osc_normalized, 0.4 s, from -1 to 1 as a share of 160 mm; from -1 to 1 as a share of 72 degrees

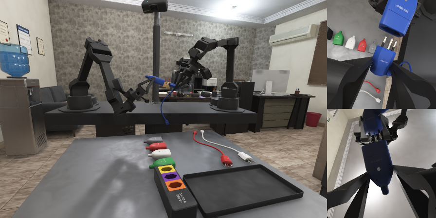R 330 -57 294, 3 69 72, -100 2 2, 42. L 326 52 267, -7 -51 -86, -99 -8 13, 34. Camera 994 -90 296, -97 13 -20, 12 99 3

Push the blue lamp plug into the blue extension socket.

[0.000, 0.000, 0.000, 0.002, -0.004, -0.003, 0.02, 0.010, -0.014, 0.000, 0.002, 0.000, -0.001, 0.27]
